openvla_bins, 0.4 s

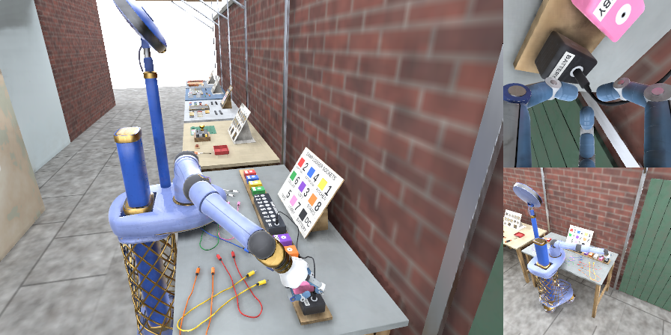R 188 370 905, 64 65 41, 70 -71 3, 25, tips 0 -20 133, 18 11 133, -18 10 133. Base. Camera 1618, -2 -92 -38

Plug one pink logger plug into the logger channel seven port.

104 91 108 128 128 128 44 128 128 128 128 128 128 128 128 128 128 128 128
